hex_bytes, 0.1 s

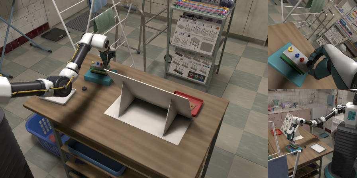R -166 865 1248, 0 100 -1, 19 1 98, 18, tips 13 30 124, 23 64 125, 6 63 124, -10 40 62, -21 40 56. Base. Camera 993, 0 65 76, 100 1 0

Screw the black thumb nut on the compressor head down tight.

8027F67FF81D812A5EF598017EC80A80A8108008008008008018017E97FA7FE7EB800800800
